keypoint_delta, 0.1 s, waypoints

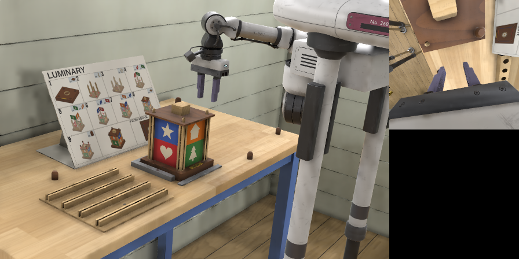R 73 462 1633, 0 100 0, -80 -1 60, 42. Base. Camera 1509, 2 33 94, 100 -7 0

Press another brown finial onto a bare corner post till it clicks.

R593550510501500498501501498 B500501500
